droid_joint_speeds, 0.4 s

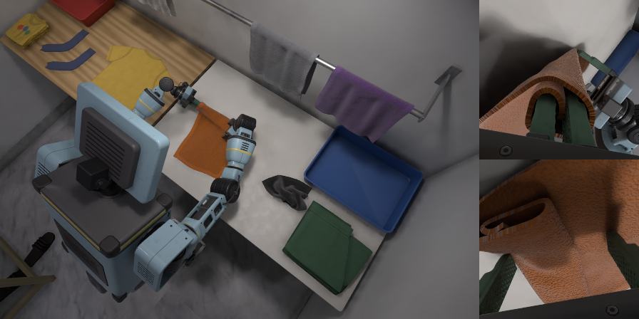R joints 86 -1 -32 46 55 -86 -66, 648 -20 21, -1 50 -86, -100 0 1, 95. L joints 71 19 -18 68 81 -80 -139, 644 146 73, 19 -83 -52, 38 -43 82, 8. Torso joints 389. Base. Camera 213 -483 1267, 25 25 -94, 61 -79 -5

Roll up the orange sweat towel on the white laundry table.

[0.18, -0.09, 0.02, -0.41, 0.02, 0.09, -0.18, 0.19, 0.00, 0.00, 0.00, 0.00, 0.00, 0.00, 0.00, 0.91, 0.000, 0.000, 0.000, 0.000]
